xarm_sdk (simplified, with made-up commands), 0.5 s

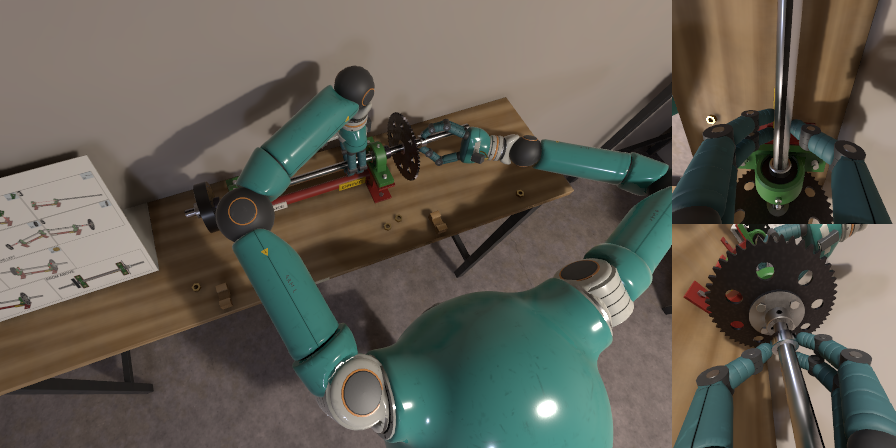R 548 -151 102, 51 86 -8, 43 -17 89, 22, tips 0 -21 145, 12 21 147, -12 14 144. L 552 52 110, 0 -1 -100, 100 0 0, 13, tips 0 14 144, 12 -16 147, -12 -16 146. Base. Camera 100 266 841, 39 -16 -91, -35 -94 1
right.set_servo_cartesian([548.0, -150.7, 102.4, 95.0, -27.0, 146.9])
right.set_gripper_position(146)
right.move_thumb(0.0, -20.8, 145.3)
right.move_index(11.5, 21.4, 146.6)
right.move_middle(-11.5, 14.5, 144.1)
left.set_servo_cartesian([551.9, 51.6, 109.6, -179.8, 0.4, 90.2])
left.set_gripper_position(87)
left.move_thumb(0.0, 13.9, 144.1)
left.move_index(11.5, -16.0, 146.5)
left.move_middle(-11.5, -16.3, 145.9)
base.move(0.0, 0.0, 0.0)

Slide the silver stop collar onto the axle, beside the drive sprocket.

right.set_servo_cartesian([548.5, -140.8, 102.3, 95.2, -27.4, 146.6])
right.set_gripper_position(129)
right.move_index(11.5, 20.9, 146.6)
left.set_servo_cartesian([552.5, 51.7, 110.0, -179.9, 0.4, 90.2])
left.set_gripper_position(0)
left.move_thumb(0.0, 13.3, 143.6)
left.move_index(11.5, -15.1, 146.1)
left.move_middle(-11.5, -15.5, 145.7)
base.move(0.1, 0.1, 0.0)
